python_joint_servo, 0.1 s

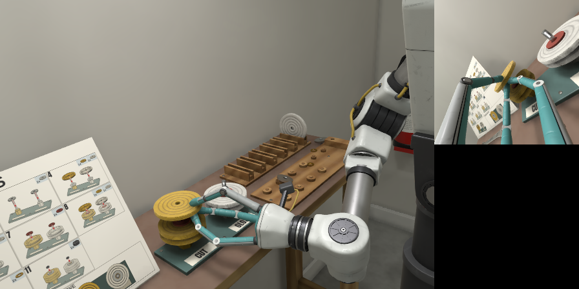R joints 37 6 -121 91 -59 -92 -71, 389 208 98, 93 36 0, 2 -4 -100, 4, tips 0 -14 198, 3 4 199, -5 3 198. Torso joints 483. Base. Camera -158 565 515, 72 -57 -39, -65 -75 -10
arm.servo_j([0.642, 0.111, -2.115, 1.586, -1.033, -1.611, -1.237])
arm.gripper.move(0.004)
arm.move_thumb(0.000, -0.014, 0.198)
arm.move_index(0.003, 0.004, 0.199)
arm.move_middle(-0.005, 0.003, 0.198)
torso.move(0.483)
base.move(0.000, 0.000, 0.000)

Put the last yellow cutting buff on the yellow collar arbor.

arm.servo_j([0.635, 0.110, -2.118, 1.568, -1.037, -1.607, -1.223])
arm.gripper.move(0.012)
arm.move_thumb(0.000, 0.003, 0.192)
arm.move_index(-0.016, -0.009, 0.189)
arm.move_middle(0.013, -0.008, 0.189)
